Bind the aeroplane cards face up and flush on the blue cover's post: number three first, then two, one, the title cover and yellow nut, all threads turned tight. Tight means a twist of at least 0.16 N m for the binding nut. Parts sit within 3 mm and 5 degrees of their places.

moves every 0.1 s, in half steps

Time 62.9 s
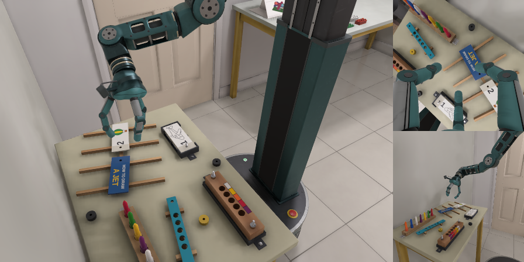C541 R454627399499590457443534574076t500453653i540523653m460523653e506563454

R472464485499528481500
R474466486501528482500
R474466486500526484500
R475468487498526483500
R477470488498526483500
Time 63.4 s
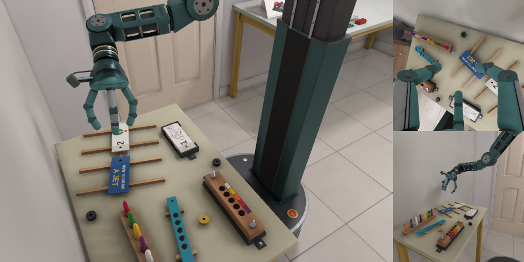C541 R447617395504590456471543586076t500453653i540523653m460523653e502560453

R478472490498524483500
R484478491498518487500
R489486494499512493500
hold
R500498500
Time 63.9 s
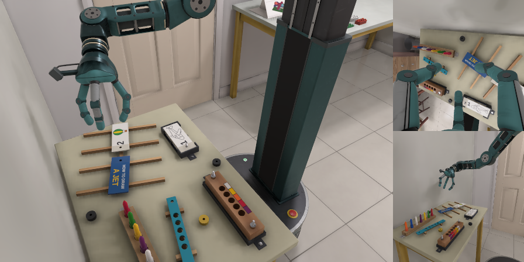C541 R443612393506589455488546588076t500453653i540523653m460523653e500559453

hold
R500500500
hold
R500506500
R500518500e498516499
